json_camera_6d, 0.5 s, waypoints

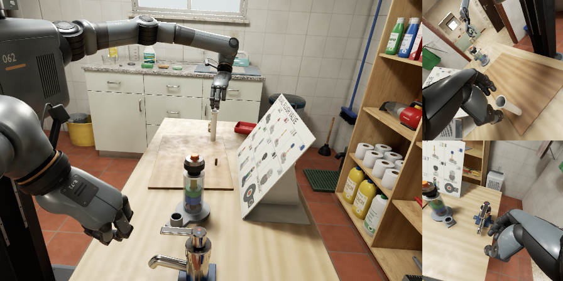R -180 141 459, -17 67 72, 95 32 -7, 22, tips 17 28 124, 25 66 125, 6 66 125, -13 40 67. L 23 -157 1143, -4 91 41, 21 -40 89, 46, tips 17 -16 123, 26 -78 125, 6 -78 124, -13 -40 66. Base. Camera 520, 5 -91 -42
{"right": {"position": [-0.180, 0.141, 0.459], "rotation": [0.274, -0.671, 0.689, 0.946, 0.318, -0.067], "gripper": 0.022, "thumb": [0.017, 0.028, 0.124], "index": [0.025, 0.066, 0.125], "middle": [0.006, 0.066, 0.125], "ring": [-0.013, 0.040, 0.067]}, "left": {"position": [0.023, -0.157, 1.143], "rotation": [-0.978, -0.124, 0.169, 0.205, -0.398, 0.894], "gripper": 0.046, "thumb": [0.017, -0.016, 0.123], "index": [0.026, -0.078, 0.125], "middle": [0.006, -0.078, 0.124], "ring": [-0.013, -0.040, 0.066]}, "base": [0.000, 0.000, 0.000]}

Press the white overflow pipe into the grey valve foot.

{"right": {"position": [-0.180, 0.141, 0.459], "rotation": [0.274, -0.671, 0.689, 0.946, 0.318, -0.067], "gripper": 0.022, "thumb": [0.017, 0.028, 0.124], "index": [0.026, 0.067, 0.125], "middle": [0.006, 0.066, 0.125], "ring": [-0.013, 0.040, 0.067]}, "left": {"position": [0.016, -0.129, 1.152], "rotation": [-0.976, -0.127, 0.177, 0.214, -0.398, 0.892], "gripper": 0.046, "thumb": [0.017, -0.015, 0.123], "index": [0.027, -0.078, 0.125], "middle": [0.006, -0.078, 0.124], "ring": [-0.013, -0.040, 0.066]}, "base": [0.000, 0.000, 0.000]}
